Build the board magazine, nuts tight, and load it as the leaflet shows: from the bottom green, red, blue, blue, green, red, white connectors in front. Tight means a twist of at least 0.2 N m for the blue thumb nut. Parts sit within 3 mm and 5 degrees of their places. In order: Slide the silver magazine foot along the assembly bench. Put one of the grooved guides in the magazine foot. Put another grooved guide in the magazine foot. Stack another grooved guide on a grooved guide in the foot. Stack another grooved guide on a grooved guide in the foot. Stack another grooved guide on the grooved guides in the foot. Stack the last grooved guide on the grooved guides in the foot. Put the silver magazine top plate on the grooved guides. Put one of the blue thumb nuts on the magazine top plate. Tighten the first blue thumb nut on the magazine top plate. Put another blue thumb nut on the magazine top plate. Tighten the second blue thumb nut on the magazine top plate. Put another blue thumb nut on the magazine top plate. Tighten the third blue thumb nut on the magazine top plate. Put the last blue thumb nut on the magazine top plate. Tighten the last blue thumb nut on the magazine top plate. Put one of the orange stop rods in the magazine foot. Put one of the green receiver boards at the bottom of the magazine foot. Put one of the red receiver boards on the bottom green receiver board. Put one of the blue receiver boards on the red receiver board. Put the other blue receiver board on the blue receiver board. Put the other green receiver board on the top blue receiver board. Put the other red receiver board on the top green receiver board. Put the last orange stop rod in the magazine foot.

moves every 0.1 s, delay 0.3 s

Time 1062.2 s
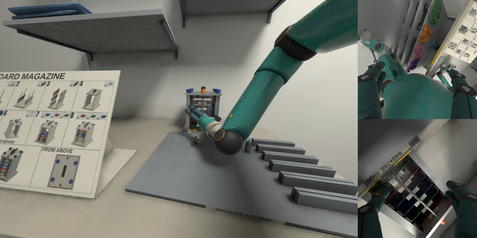C516 R524539378483501598424436487117t500433646i512567647m488567647e575477335 L442538158520558579474425561126t500575645i512426647m488426647e503507091 E454516

R500489500
hold
hold
hold
hold
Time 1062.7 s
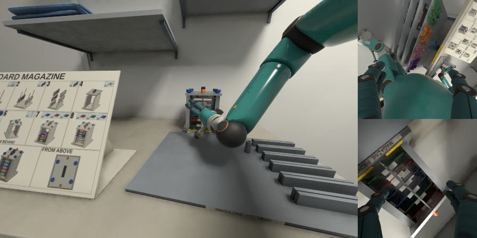C516 R524533377483501598424436487118t500432646i512567647m488567647e578474334 L442538157520558579474425561126t500575645i512426647m488426647e503507091 E454516

R500500506
R500499511
R500499513
R500499513
R500499512
R500500510
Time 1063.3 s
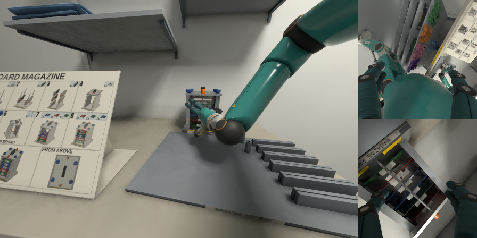C516 R524533381483501598424436487118t500432646i512567647m488567647e579473334 L442538157520558579474425561126t500575645i512426647m488426647e503507091 E454516

R498500507
R497500502
R496500500
R497500500
R498500501
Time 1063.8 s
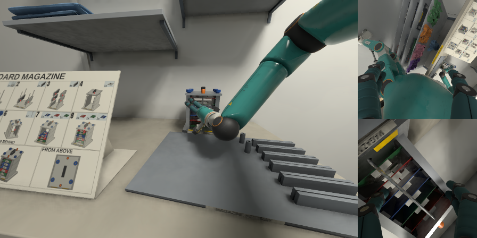C516 R523533385483501598424436487118t500432646i512567647m488567647e579473334 L442538157520558579474425561126t500575645i512426647m488426647e503507091 E454516

R498500501
hold
hold
hold
hold
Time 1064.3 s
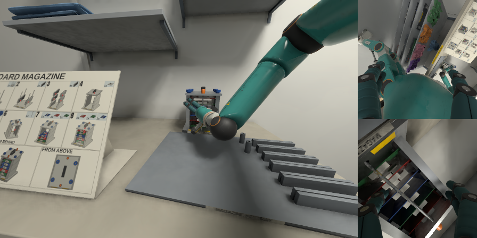C516 R522533386483501599424436487118t500432646i512567647m488567647e578473334 L442538157520558579474425561126t500575645i512426647m488426647e503507091 E454516

R499500500e496498501
R498500499
R498500498
R499500498
R499500498t500502500
hold
Rt500503500
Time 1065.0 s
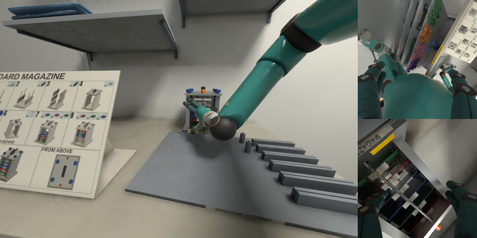C516 R521533385483501598424437487119t500431645i512567647m488567647e577473335 L442538157520558579474425561126t500575645i512426647m488426647e503507091 E454516

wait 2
R499500499t500503501
R499500498
R499500498
R499500498
Rt500504502
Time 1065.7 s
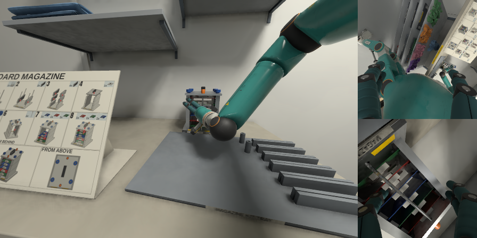C516 R521533384483501598424437487119t500431645i512567647m488567647e577473335 L442538157520558579474425561126t500575645i512426647m488426647e503507091 E454516

hold
hold
R501500500
R503500499
R504500499
R505500498t500502500
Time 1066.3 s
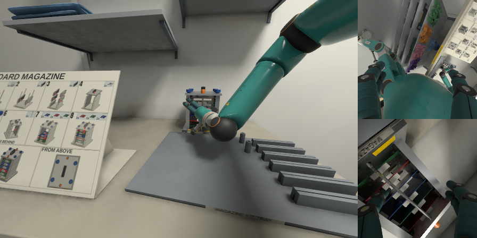C516 R521533384483501598424437487118t500432646i512567647m488567647e577473335 L442538157520558579474425561126t500575645i512426647m488426647e503507091 E454516

R504500493t500499499
R502500487t500498499
R501499484t500497499
R500498483
R500493484497500501500
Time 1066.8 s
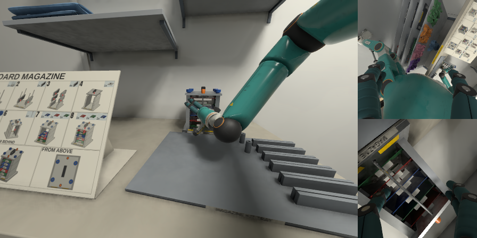C516 R523533380483501598424436487116t500433646i512567647m488567647e578473334 L442538157520558579474425561126t500575645i512426647m488426647e503507091 E454516

R499486485494500502500
R499477485490500502500
R498471485487500502500
R497467484486500503500
R497470485487500503500
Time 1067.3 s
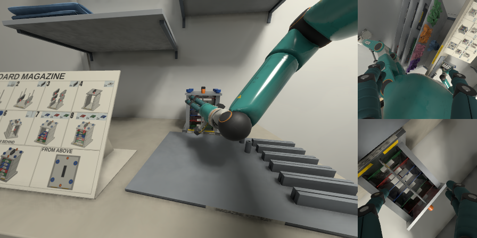C516 R523527372483510598425434493118t500432646i512567647m488567647e583468332 L442538157520558579474425561126t500575645i512426647m488426647e503507091 E454516

R498481490491500502500
R499491496495500501500
R499495498497500500500
R499495498498499501500e500492498
R497497497498499501500e495486499 Le500501500
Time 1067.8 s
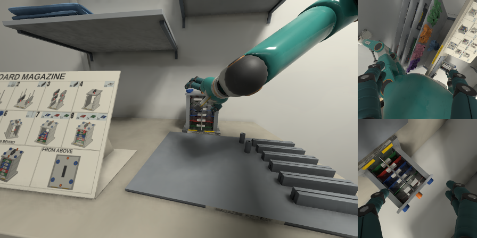C516 R522515365482528594428431507118t500432646i512567647m488567647e594458326 L442538157520558579474425561126t500575645i512426647m488426647e503507091 E454516

R496497496497499501500e491482500
R499497497497500500500e491480498 Le500501500
R503493499499501500500e494480496 Le500500501
Re497490498
hold
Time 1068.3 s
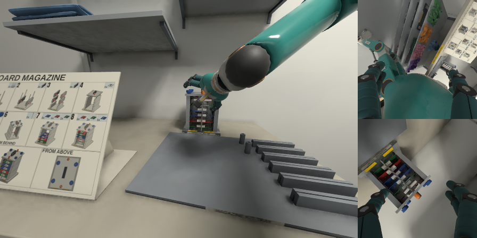C516 R521513364481532593429431509118t500432646i512567647m488567647e592451325 L442539158520558579475425561126t500575645i512426647m488426647e503509091 E454516

hold
hold
B499501500
B496507500
B490515500
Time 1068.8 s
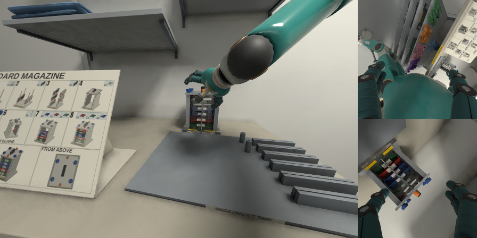C516 R522511364481533593428431510118t500432646i512567647m488567647e591447324 L442538158520558579474425561126t500575645i512426647m488426647e503507091 E454516

B485522500
B482527500
B480529500
B481529500
B483525501
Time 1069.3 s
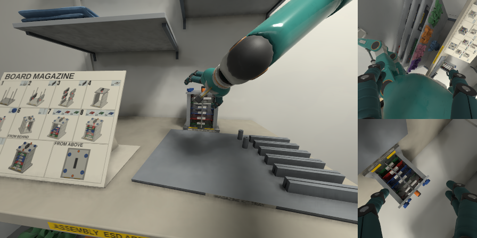C516 R522511364481532593428431510118t500432646i512567647m488567647e591447326 L442538158520558579474425561126t500575645i512426647m488426647e503507094 E454516

B487519501
B493511500
hold
hold
hold
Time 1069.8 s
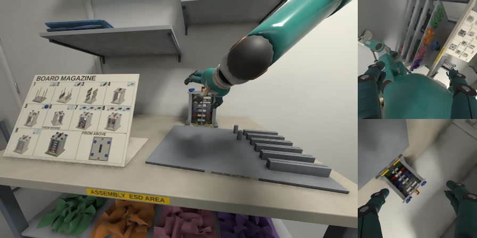C516 R522511364481532593428431510118t500432646i512567647m488567647e591447325 L442538158520558579474425561126t500575645i512426647m488426647e503507092 E454516

hold
hold
hold
hold
hold
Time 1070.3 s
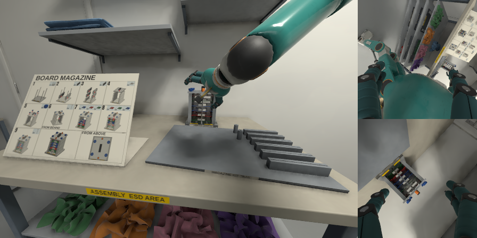C516 R522511364481532593428431510118t500432646i512567647m488567647e591447324 L442538158520558579474425561126t500575645i512426647m488426647e503507091 E454516

hold
hold
hold
hold
hold
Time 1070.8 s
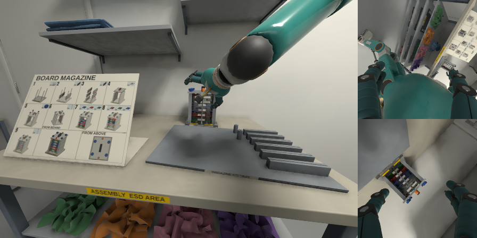C516 R522511364481533593428431510118t500432646i512567647m488567647e591447324 L442538158520558579474425561126t500575645i512426647m488426647e503507091 E454516

hold
hold
hold
hold
hold
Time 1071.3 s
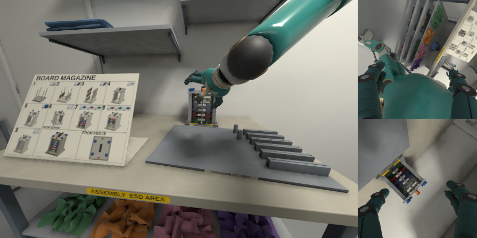C516 R522511364481533593428431510118t500432646i512567647m488567647e591447324 L442538157520558579474425561126t500575645i512426647m488426647e503507091 E454516

hold
hold
hold
hold
hold
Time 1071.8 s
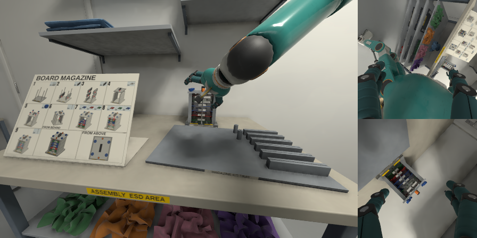C516 R522511364481533593428431510118t500432646i512567647m488567647e591447324 L442538157520558579474425561126t500575645i512426647m488426647e503507091 E454516

done
